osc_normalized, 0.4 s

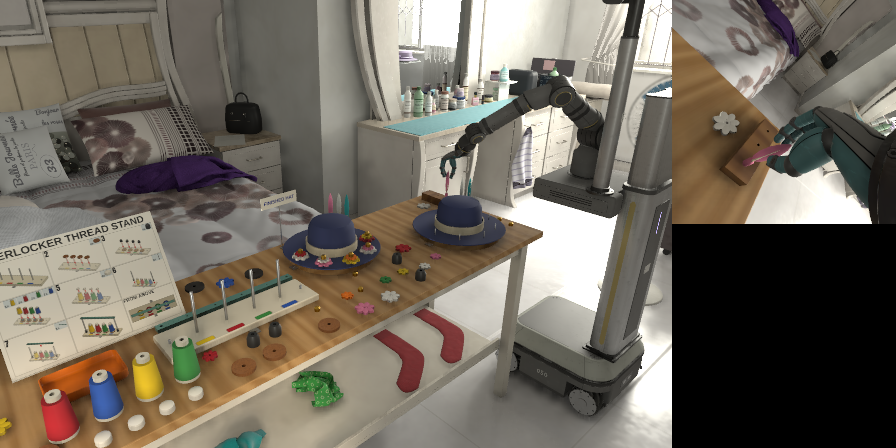R 448 360 133, 0 0 -100, 100 -4 0, 18, tips 13 24 104, 20 55 106, 6 54 105. Base. Camera -788 1922 784, 72 -57 -40, -63 -78 -2

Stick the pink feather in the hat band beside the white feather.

[0.002, -0.003, -0.005, 0.000, 0.000, 0.000, 0.65, -0.001, 0.019, 0.000, 0.000, -0.025, 0.000, 0.000, -0.019, 0.000, 0.000, 0.000, 0.000]
